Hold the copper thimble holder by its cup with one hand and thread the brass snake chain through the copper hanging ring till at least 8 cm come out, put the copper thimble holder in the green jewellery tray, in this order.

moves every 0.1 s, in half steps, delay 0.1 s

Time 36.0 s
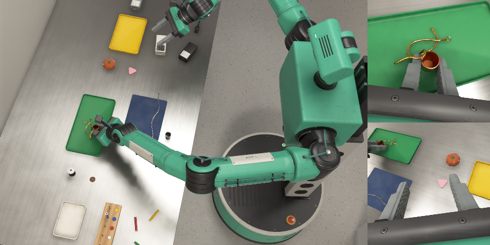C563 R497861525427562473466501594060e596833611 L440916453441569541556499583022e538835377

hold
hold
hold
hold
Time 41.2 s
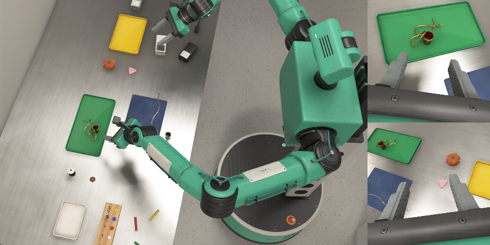C563 R497861525427562473466501594060e596833611 L458894441440569540556500583060e548819354

hold
hold
hold
hold
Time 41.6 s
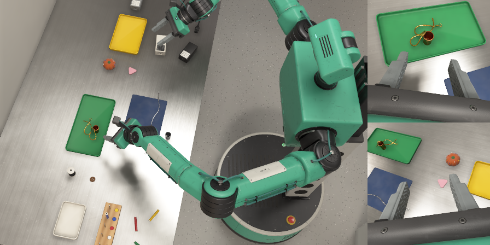C563 R497861525427562473466501594060e596833611 L458894441440569540556500583060e548819354

hold
hold
hold
hold
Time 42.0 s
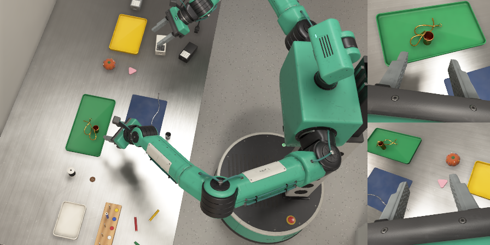C563 R497861525427562473466501594060e596833611 L458894441440569540556500583060e548819354

hold
hold
hold
hold
